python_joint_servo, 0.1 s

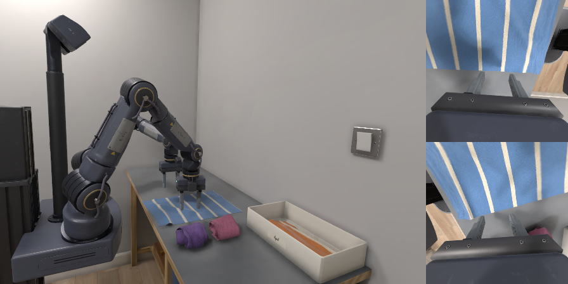R joints -24 30 -15 108 -16 48 -57, 431 -146 828, 0 0 -100, 98 -19 0, 55. L joints 27 46 61 107 -60 75 -30, 430 125 834, 0 0 -100, -100 0 0, 55. Torso joints 409. Base. Camera 83 -1029 1231, 44 89 -14, 90 -44 4
right.servo_j([-0.426, 0.521, -0.263, 1.881, -0.284, 0.840, -0.989])
right.gripper.move(0.055)
left.servo_j([0.464, 0.811, 1.057, 1.861, -1.053, 1.303, -0.516])
left.gripper.move(0.055)
torso.move(0.409)
base.move(0.000, 0.000, 0.000)

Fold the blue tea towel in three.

right.servo_j([-0.422, 0.523, -0.258, 1.883, -0.290, 0.832, -1.007])
left.servo_j([0.464, 0.813, 1.055, 1.859, -1.056, 1.301, -0.517])
